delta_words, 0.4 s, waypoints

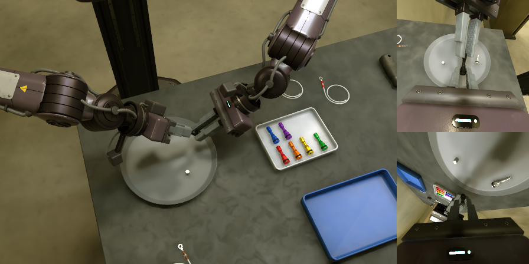R -28 727 406, 69 69 21, -64 45 62, 17. L 10 756 417, -73 64 -24, -32 0 95, 15. Base. Camera 824, 1 88 48, 100 -1 0

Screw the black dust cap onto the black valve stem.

R right 0 tipnear 38 ccw 38 tipright 11 L right 0 close 15 B500500500
